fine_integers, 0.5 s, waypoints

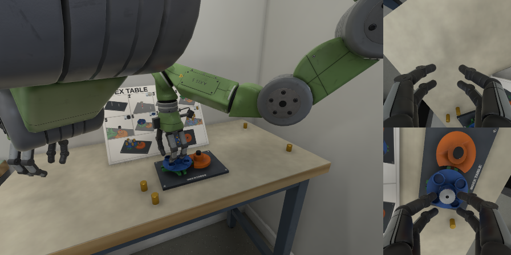R 443 -8 888, 0 0 -100, -100 -3 0, 39, tips 19 -27 147, 18 27 147, -18 27 147, -18 -27 147. L 542 322 922, 0 0 -100, 74 -67 0, 43, tips 18 30 146, 18 -30 146, -18 -30 146, -18 30 146. Base. Camera -24 217 1183, 78 -51 -37, -56 -83 -3
44305,-824,88829,22579,-21805,-9,3885,1869,-2742,14650,1842,2743,14697,-1842,2661,14654,-1842,-2684,14674,54197,32196,92246,28697,12727,-14,4316,1842,2962,14627,1842,-2954,14641,-1842,-2954,14641,-1842,2957,14639,0,0,0

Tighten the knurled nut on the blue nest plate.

42714,-1886,88751,30795,-6117,-14,3863,1870,-2742,14645,1842,2720,14695,-1842,2643,14665,-1842,-2650,14701,54217,32189,92237,28710,12732,-17,4386,1842,2958,14631,1842,-2984,14696,-1842,-2984,14696,-1842,2985,14695,14,-6,-1
